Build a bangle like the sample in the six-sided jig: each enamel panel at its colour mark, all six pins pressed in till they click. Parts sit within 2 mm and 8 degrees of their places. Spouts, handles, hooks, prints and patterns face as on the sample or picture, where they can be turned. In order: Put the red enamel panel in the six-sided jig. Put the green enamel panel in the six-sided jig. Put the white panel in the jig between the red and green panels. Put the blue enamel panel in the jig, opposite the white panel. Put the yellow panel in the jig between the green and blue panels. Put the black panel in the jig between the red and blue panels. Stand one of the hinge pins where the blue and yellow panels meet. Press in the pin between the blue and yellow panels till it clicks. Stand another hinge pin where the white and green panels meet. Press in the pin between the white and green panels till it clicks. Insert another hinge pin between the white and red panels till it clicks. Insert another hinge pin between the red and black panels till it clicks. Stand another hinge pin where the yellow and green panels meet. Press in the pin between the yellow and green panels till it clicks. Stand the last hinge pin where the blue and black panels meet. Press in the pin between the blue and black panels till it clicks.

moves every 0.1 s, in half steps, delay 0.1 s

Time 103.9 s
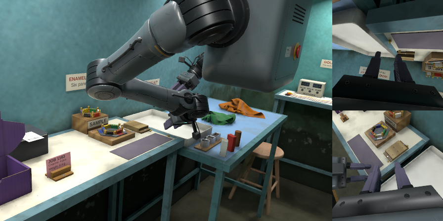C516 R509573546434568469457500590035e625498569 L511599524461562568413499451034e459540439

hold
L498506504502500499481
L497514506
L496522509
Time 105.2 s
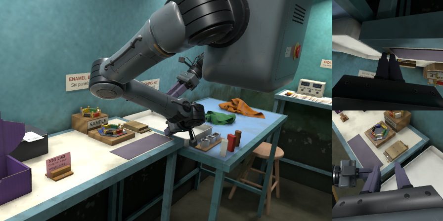C516 R509573546434568469457500590035e625498569 L509607527462561569412500452007e461540441

L500498500
L497492499497502502500
L493486495493508509500
L486482492490516515500
L478482490483526526500
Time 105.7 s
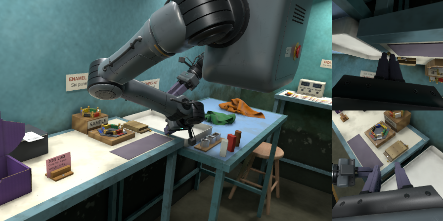C516 R509573546434568469457500590035e625498569 L508605526462562569410495456007e460540440

L471484487478532534500
L467488482475536536500
L467488482473538537500
L466490481472542539500
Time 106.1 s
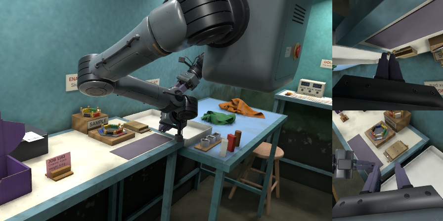C516 R509573546434568469457500590035e625498569 L502602523464564567408466483007e454537436

L466492481473544541500
L463492480473544541500
L464492482472544539500
L467492482474542538500
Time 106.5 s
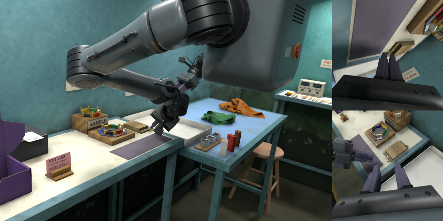C516 R509573546434568469457500590035e625498569 L494600519466567566424439522007e449532432

L467492482476542537500
L466492481476544537500
L463492480474546538500
L464494482474546538500e485424518
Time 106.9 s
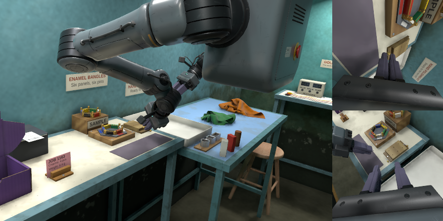C516 R509573546434568469457500590035e625498569 L486598515467570564457429556007e443521432

L464494482474546538500e492420521
L466494481476546537500
L466494481476544535500
L466496481476546535500
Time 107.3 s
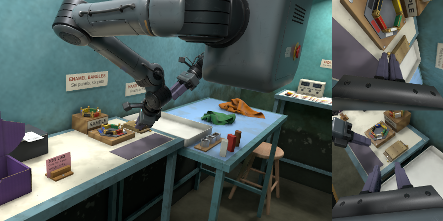C516 R509573546434568469457500590035e625498569 L478597510469572562502436576007e441504435

L464496482475548536500e493454488
L464494482476550537500e478480466
L466494481477550536500e475494454
L466496481478548534500e478500450
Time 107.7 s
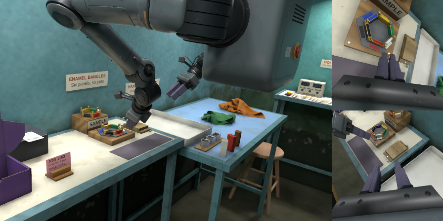C516 R509573546434568469457500590035e625498569 L471596506471575559547457577007e439494433

L467498482480548533500e479508445
L467498482480548533500e479512445
L468498481480546533500e484514449
L476500486483540526500e490502467
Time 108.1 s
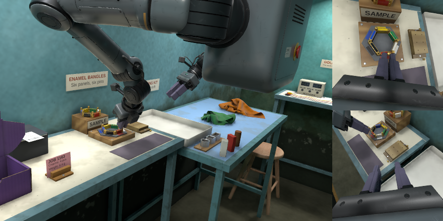C516 R509573546434568469457500590035e625498569 L463595502473578557579484559007e434495421

L482504490488530519500e492498479
L487506494493516511500e494506485
L494506497497508506500e496512489
hold
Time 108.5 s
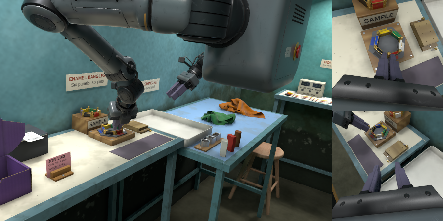C516 R509573546434568469457500590035e625498569 L460596500474579556590499543007e432496415

hold
L500500500
hold
hold
L500504500
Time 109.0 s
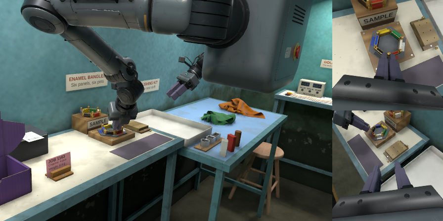C516 R509573546434568469457500590035e625498569 L459596500474579556590500543007e432497415

L497508499
L497510499499500498500
L500510500
L500512500
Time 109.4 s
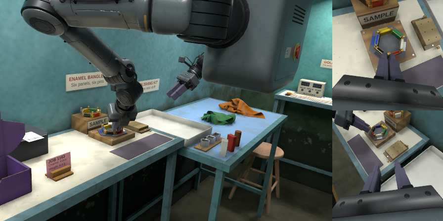C516 R509573546434568469457500590035e625498569 L459598500474579556590500543007e432498415

L502512499
L500500500500500500500
hold
hold
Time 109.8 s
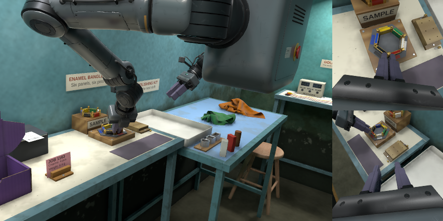C516 R509573546434568469457500590035e625498569 L459598500474579556590499543007e432499415

L502500499
hold
hold
hold
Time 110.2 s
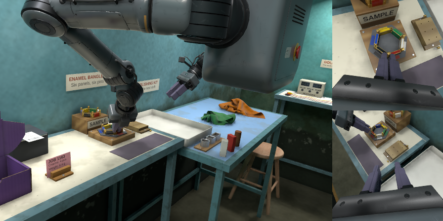C516 R509573546434568469457500590035e625498569 L459598500474579556590500543007e432499415

L500502500
L500504500
L500506500
L500506500
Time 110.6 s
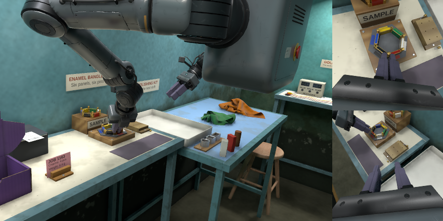C516 R509573546434568469457500590035e625498569 L459599500474579556590500543007e432499415

L500506500
L500508500
hold
hold
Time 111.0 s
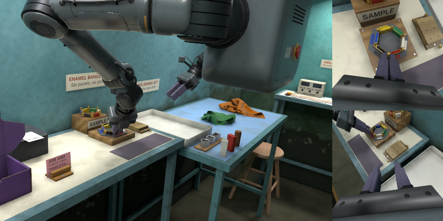C516 R509573546434568469457500590035e625498569 L459600500474579556590499543007e432500415

L500504500
hold
L500504500
L500504500
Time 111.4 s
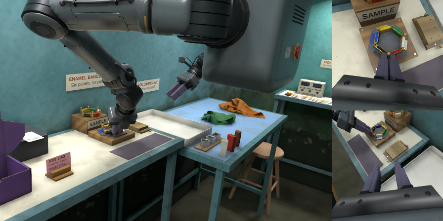C516 R509573546434568469457500590035e625498569 L459601500474578556590499543007e432500415

L500506500
hold
hold
L500506500
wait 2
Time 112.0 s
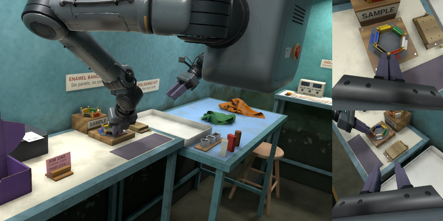C516 R509573546434568469457500590035e625498569 L459601500474578556590499543007e432500415

hold
L502506499
L502508499497502499500
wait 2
L502508499
L502508499500500500500
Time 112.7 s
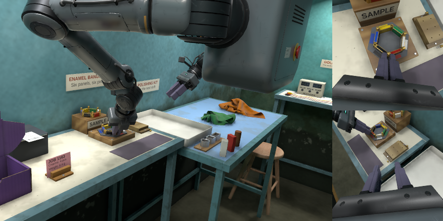C516 R509573546434568469457500590035e625498569 L459601500474578556591500542007e432500415

hold
L502506499500500500500
hold
L502506499500500500500
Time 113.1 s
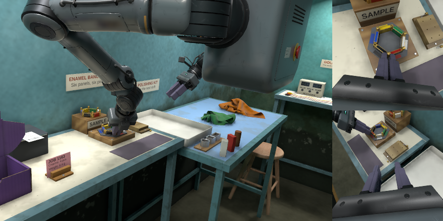C516 R509573546434568469457500590035e625498569 L459601500473578557591500542007e432501415

L502508499
L500508500500500500500
L503506501
L502504499
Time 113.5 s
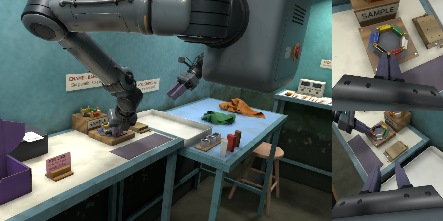C516 R509573546434568469457500590035e625498569 L459602500473577558591500542007e432501415

L502506499
hold
L502508499
hold
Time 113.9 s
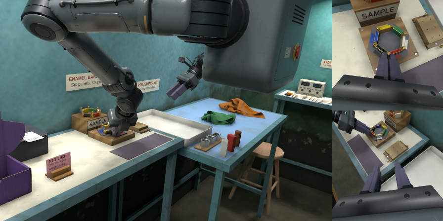C516 R509573546434568469457500590035e625498569 L459602500473577558591500542007e432501415

L502508499
L502508499
L502510499
L502508499500500500500
L502500499
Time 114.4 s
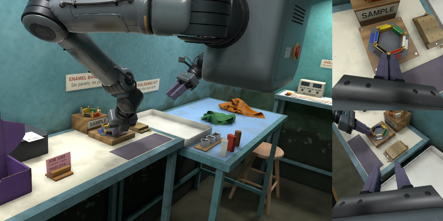C516 R509573546434568469457500590035e625498569 L459602500473577558591500542007e432502415

hold
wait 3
L500500500500500500510
L500500500500500500507
hold
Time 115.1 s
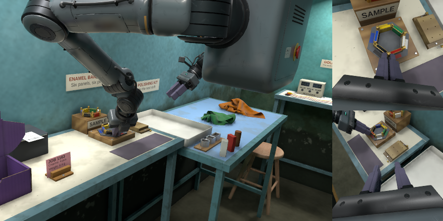C516 R509573546434568469457500590035e625498569 L459602500473577558591500542007e432502415

hold
hold
R497504499497502495500 L501496502
R495508496496506489500 L500490500e497506488
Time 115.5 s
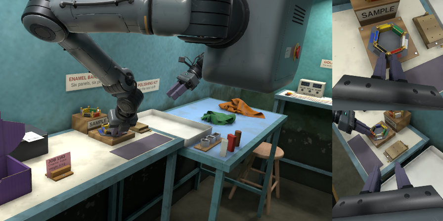C516 R509573546434568469457500590035e625498569 L459602500473577558591500542014e432502415

R488514491493514476500 L496476498e494510471
R482522485488520463500 L494466490500502500520
R475530482486528453500 L486452480500506500500
R472536479485534444500 L476444468502510499500
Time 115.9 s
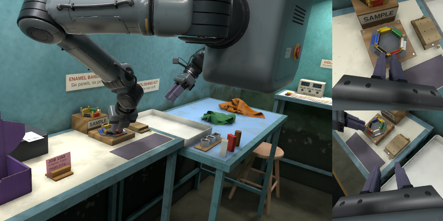C516 R507576544444577470467513594035e617502573 L459597499473577558591500542014e431502410

R471540478489538442500 L466438450502512499500
R471540478493538444500 L462436439503516501500e500470373
R473542478496540446500e358518502 L460434435503518501500e510480359
R475544477501542446500e353496494 L455434431504518500500e522474360
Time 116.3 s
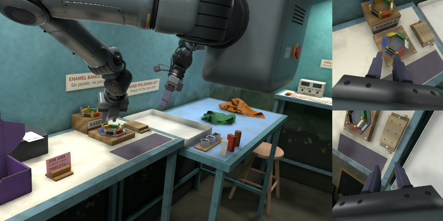C516 R500584540472592474503528596035e590512578 L452584489479576562594500533034e429493389

R473546478507542445500e345480482 L454436434504518500500
R473548478510544446500e344472466 L458440436503516501500
R477544484512538453500e366472458 L460440435504516500500
R483536487512530465500e396476457 L457438435504518500500e560512388
